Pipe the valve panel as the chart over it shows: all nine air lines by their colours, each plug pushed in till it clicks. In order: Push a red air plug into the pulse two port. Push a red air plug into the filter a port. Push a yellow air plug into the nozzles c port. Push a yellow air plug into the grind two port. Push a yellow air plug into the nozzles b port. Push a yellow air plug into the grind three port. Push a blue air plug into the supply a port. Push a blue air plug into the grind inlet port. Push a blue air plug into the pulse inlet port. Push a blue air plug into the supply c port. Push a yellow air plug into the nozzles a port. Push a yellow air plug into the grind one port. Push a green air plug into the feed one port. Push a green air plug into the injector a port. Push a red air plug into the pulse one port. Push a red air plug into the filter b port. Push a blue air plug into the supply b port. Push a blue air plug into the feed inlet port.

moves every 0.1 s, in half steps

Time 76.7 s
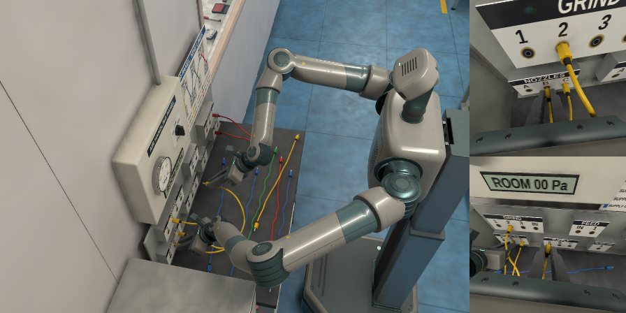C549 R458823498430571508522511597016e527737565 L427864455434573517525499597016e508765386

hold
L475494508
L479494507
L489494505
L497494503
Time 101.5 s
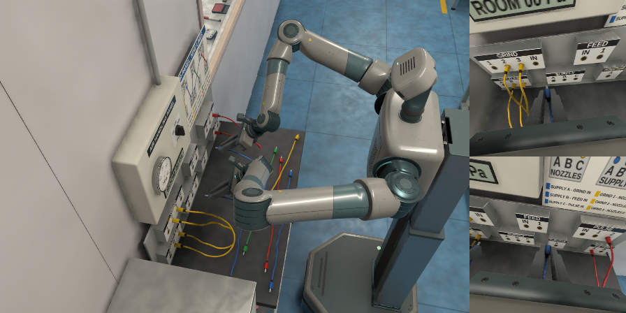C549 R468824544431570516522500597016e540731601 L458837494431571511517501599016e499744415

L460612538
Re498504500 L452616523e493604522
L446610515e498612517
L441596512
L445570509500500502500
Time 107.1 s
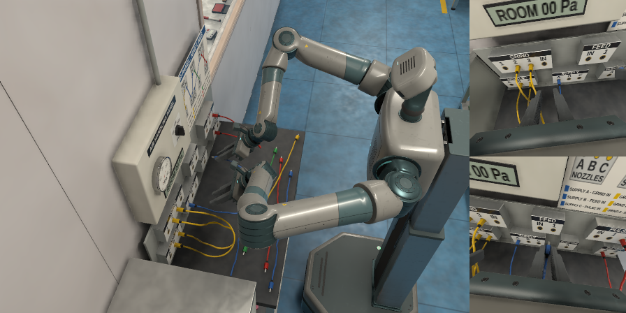C549 R464825529431571515521501598016e535732590 L462829482430570511515500599030e502743401

R466502362 L531470351500470498500
R463504359 L524484347498470499500e546490399
R463506359498498500500e466526372 L522490347498468500500e548496398
R458512362498496500500 L523494349498468500500e555514393
R449520366 L523494353500470500500e565530389
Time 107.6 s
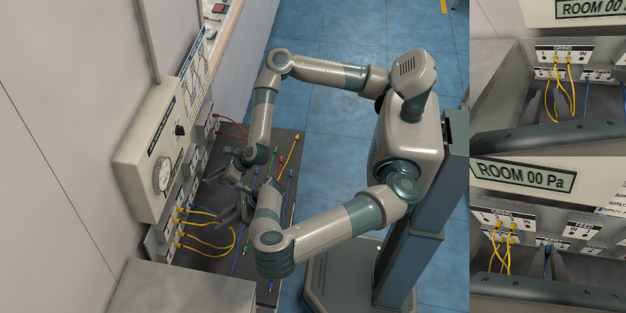C549 R457826504431571514520501598016e527736565 L466826454429571498496500600030e512742380

R438530383 L524496371500474500500e563532399
R430538409 L519496397500478500500
R430536444 L515498433498484500500
R437526478 L508496465
R454516498499498502500
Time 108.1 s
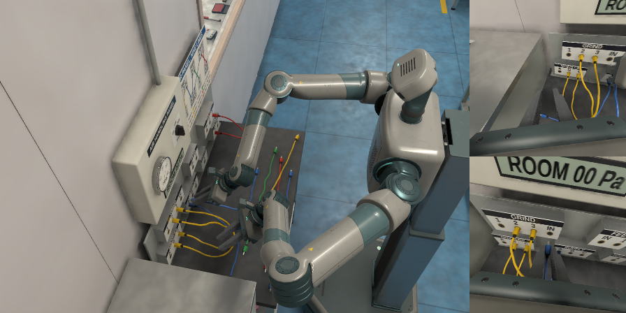C549 R442833486431571513519501598016e524747547 L469826434430571488482499598030e521746365

R473506506
hold
hold
R502496501
hold
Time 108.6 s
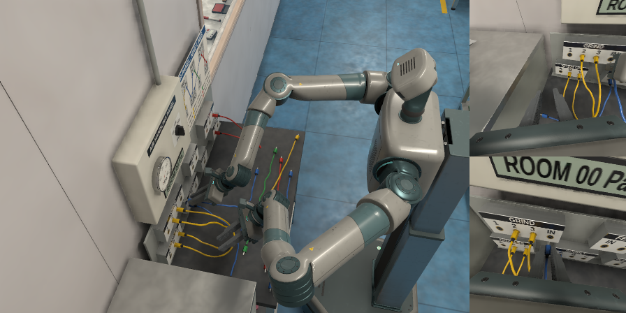C549 R440834487430571512518501598016e524749546 L469826434430571487482500598030e522746365

hold
L503498503
R503496505 L503498505
R503496505 L503498505
hold
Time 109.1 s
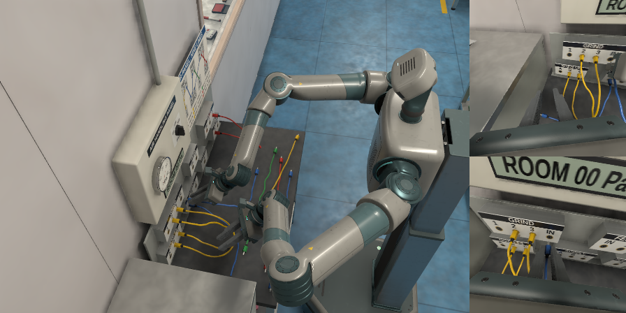C549 R440834487430571512518501598016e524749546 L469826434430571487482500598030e521746365

hold
hold
R497498503
R489498505500502500500
R479500507500504500500
R473498508
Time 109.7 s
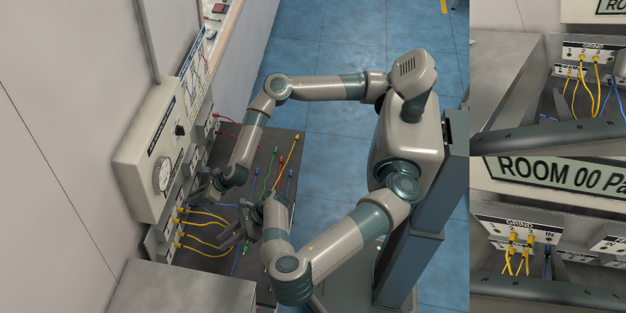C549 R437834488431571513520501598016e524749546 L469826435430571487482500598030e521746365

R469498509
R469498509
R470498511
R469498509 L503498503
R473498508
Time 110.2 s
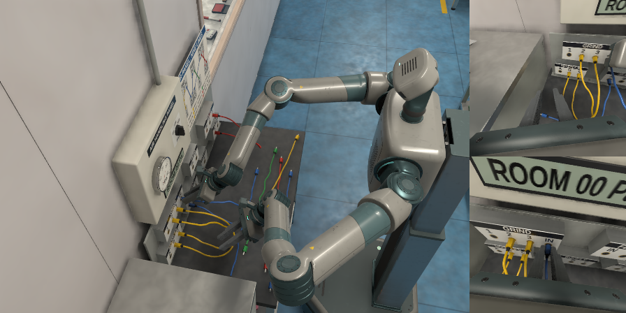C549 R433834489432572513520501598016e524752544 L470826435430571487482500598030e521746365

hold
hold
R487498507
R497498505499500504500
R507498503
hold
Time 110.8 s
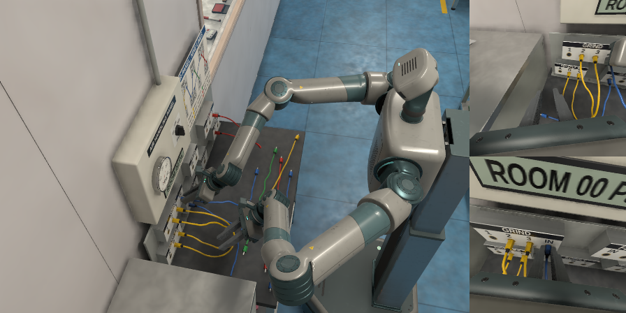C549 R433834489432572514521501598016e524752544 L469826435430571487482500598030e521746366

R507498503
R507498503
hold
hold
hold
R507498503500500500514
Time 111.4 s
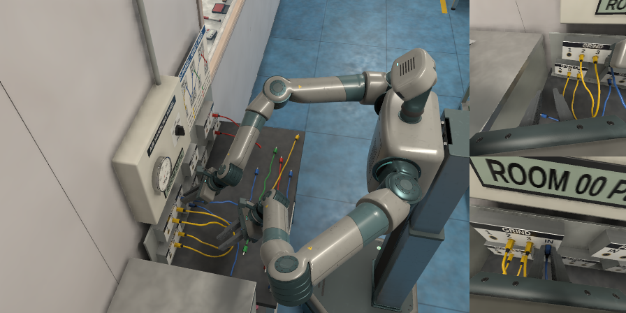C549 R433834489431571513520502598016e524752545 L469826435431571487482500598030e521746365

hold
hold
hold
R506494501
R512488499
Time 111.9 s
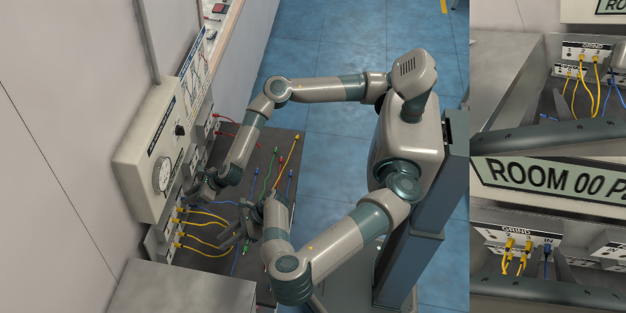C549 R433834489431571513520502598030e524751545 L469826435430571487482500598030e521746365

R524476498500502500500
R538462504500504500500e502468508 L502498500
R550458519500512500500e503460512 L501498496500494500500
R555464545500522500500e504458518 L496500491500484500500
R555478571500534498500e503470520 L492502483500472500500
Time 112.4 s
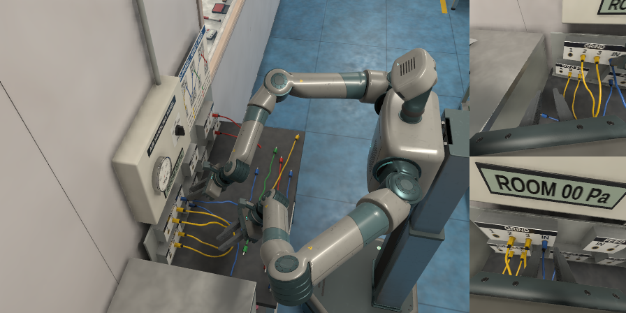C549 R440828491431571517525502597030e524745548 L469826434431571485479500598030e521746366

R552490593501544498500e501488522 L489506478500462500500
R551500605501550498500e502494524 L490508474500454500500
R554504609502552500500 L494508473500450500500
R556506608502552500500 L498508474498448500500
R562506607502552500500 L502508475498448500500
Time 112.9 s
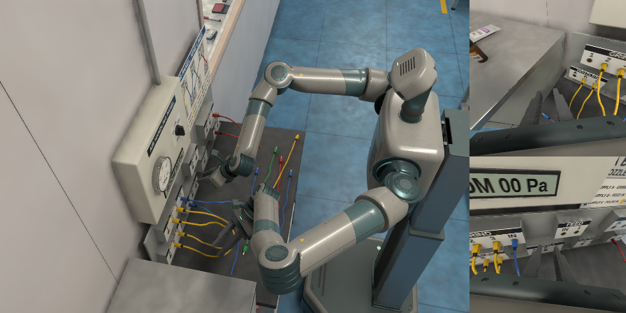C549 R450828510440571537554501584030e525742554 L467828429439571466451500587030e515747374

R567506604502554500500 L507508478498448500500
R570506601502554500500 L512508481500448500500
R573506596502554500500 L517508484500448500500
R578508591501554498500e502510528 L520508489500448500500e471512552
R581508586500554498500e502510528 L523518493498448500500e468500559
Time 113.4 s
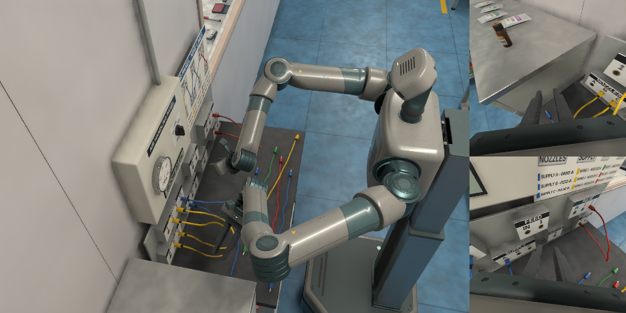C549 R463829529457571556580501560030e525743560 L468830425455571446424500565030e509751383

R584508581500554498500 L524532498498448500500e468510567
R586506579502554500500 L527562502498448500500e470536564
R589506574502554500500 L530598505500448500500
R591508567501552498500 L530626507500454500500
R592512561501552498500e504502526 L527642510500462502500e482602564
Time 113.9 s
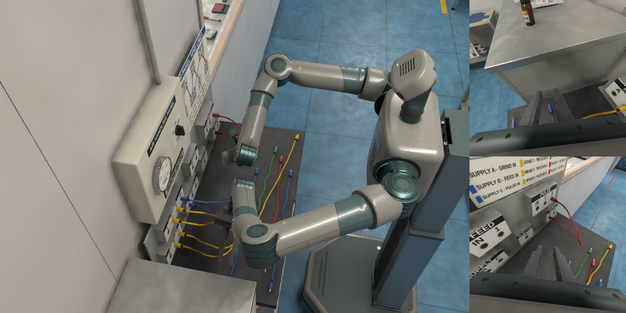C549 R480831544480571567596501528030e526745568 L473844425477571433406500534030e503759395

R593530556501554498500e502504516 L521638510500474502500e488596556
R594554550502554500500 L514620507500484502500e495580542
R592586544500552500500 L509588504e500560527
R586610536500548498500 L505554503e500538518
R573626530500540498500
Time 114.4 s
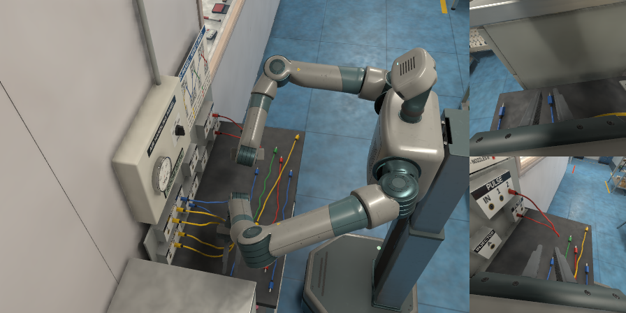C549 R497843554505571570600500493030e526751572 L476867426485570431402500522030e502773403

R556636520500530498500
R538626512500520500500
R522602505
R511568502
R507536503
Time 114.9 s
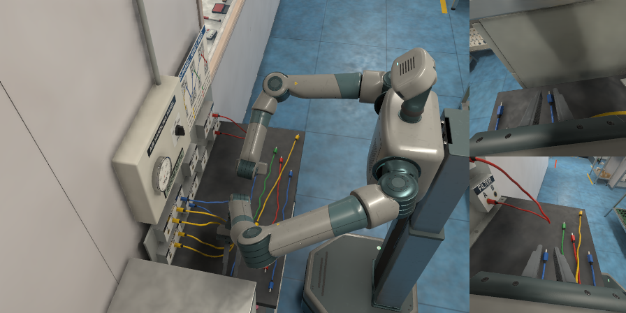C549 R505866556516571569598499478030e527769572 L476868426484571431402500522030e502774403

hold
R502504501
R502500501500500500500
hold
hold
hold
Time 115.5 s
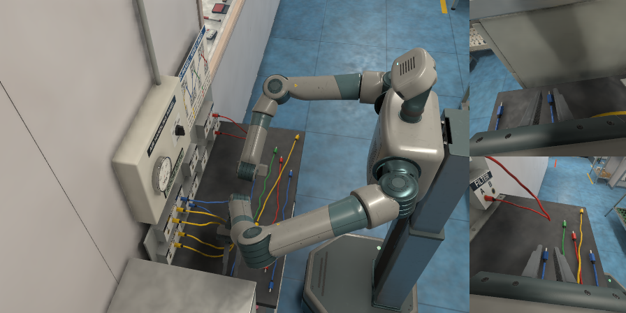C549 R505868556516571569598500478030e527771571 L476868426484571431402500522030e502774403

hold
R502500500 L502498500
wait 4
R502510501e497506488 L502508500
R502522501 L502520500
R502540501 L500540500
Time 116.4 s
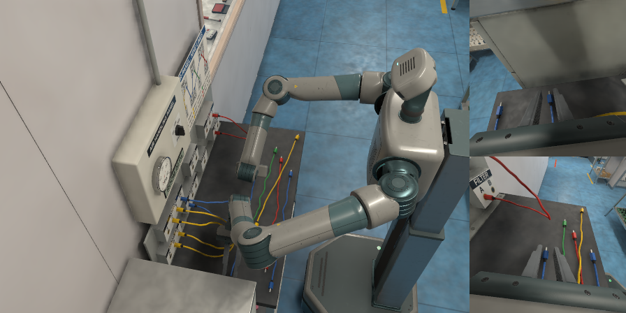C549 R505870556516571569598499478030e527771570 L475869425484571431402500522030e502775403

R500552502 L498552500
R500552502500500502500 L498552500
R501544504 L498542500500500500500
R502528501 L500526500
L500512502500500500500
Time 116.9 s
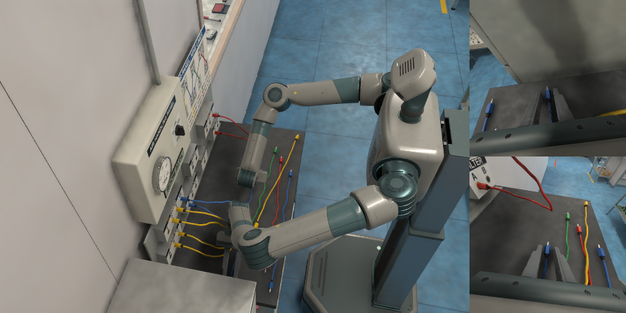C549 R504879556516571569598500478030e527778568 L475879425485571431402500522030e503781405

hold
R502500501
hold
hold
R502498501500500500471 L502498500500500500470
hold
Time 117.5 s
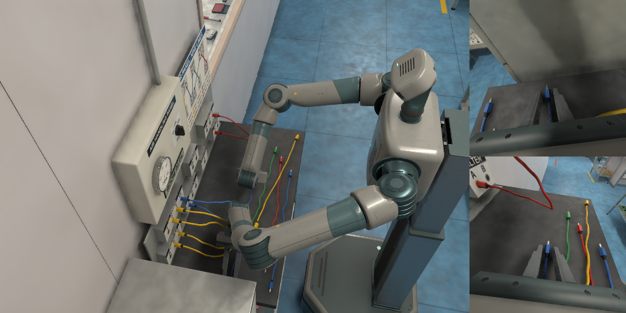C549 R504880556515571569598500478016e527779568 L475879425485571431402500522018e503782406

hold
L502496501
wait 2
R502482500 L502480501
R502464500 L505464503
R508444498 L509446502e495466495
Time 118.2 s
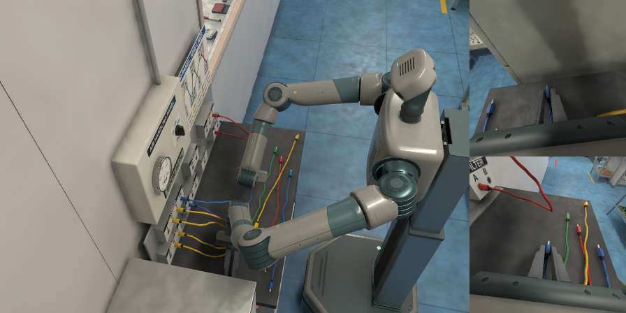C549 R504877556515571569598500478016e527778568 L475877425485571431402500522016e503780405

R516436496 L517436502
R530430495 L529428501
R538426495500498500500e496444519 L538424504498504500500
R530404505500490500500 L529404518498514500500
R512382518500482498500 L514382534498526500500e492428500
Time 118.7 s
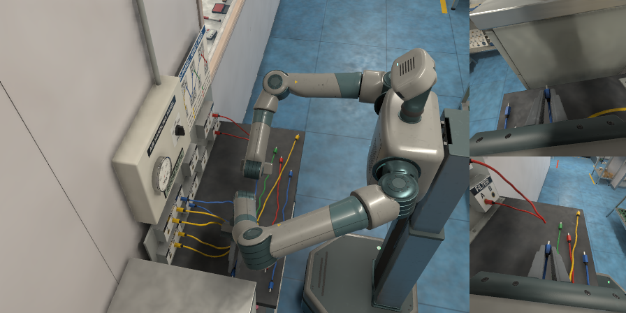C549 R509862556512571569598501481016e527767573 L479862427481571432403500526016e502772401

R489366533500472498500 L492366553500534498500e485390522
R470364546500464498500 L476364567498540499500e486382536
R455376554500458500500 L467376579498544499500e487392540
R445392556500454500500 L463394587498546500500
R442422552502450500500 L462424593500550500500
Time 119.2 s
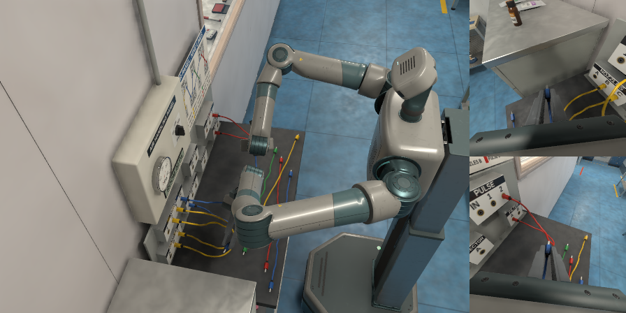C549 R501837565494571570600500508016e530744583 L474837441463570439415500552016e500751406

R439450549502450500500 L463454597500550500500
R441472545502448501500 L464474601500552500500
R442482542500448502500 L467484604500552500500
R445486537500448502500 L472488609500552500500
R448486533498448500500e533492562 L477490612500552502500
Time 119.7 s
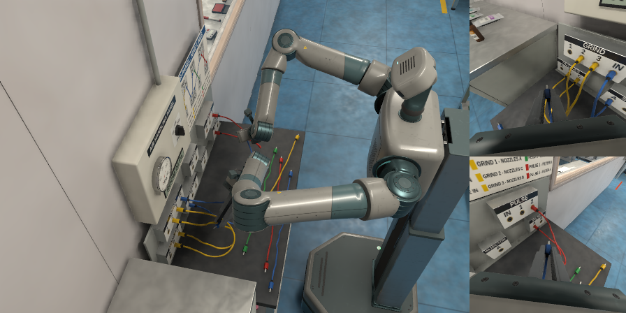C549 R489832573470571564591500542016e535736593 L467833461445571456438501579016e498746415

R451486526500448500500e538504573 L481490615500552502500
R452486521498448500500 L484490619502554500500e495498542
R455488517500448500500e541504573 L489490620502554500500
R458488514500448500500e544516574 L495490620502552500500
R463488509500448500500e548514575 L499490621502552500500
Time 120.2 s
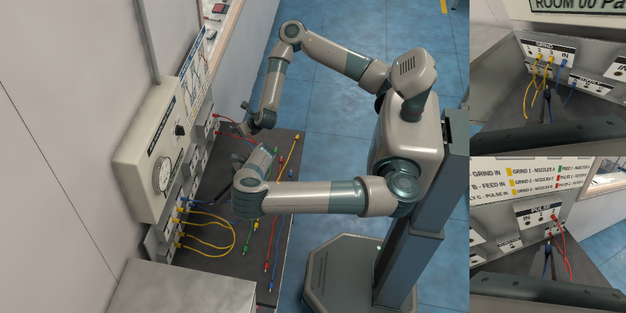C549 R480830577450571549570500571016e543735607 L464831485433571478470501595016e498744424

R466488506499448502500 L504490624500552500500
R470486503499448502500e550506566 L508492625500552500500
R475488500499448502500e556522573 L511500627500552500500
R479486497500448500500e557520571 L506520626502552500500
R482488494500450500500e553512560 L497546620502548500500
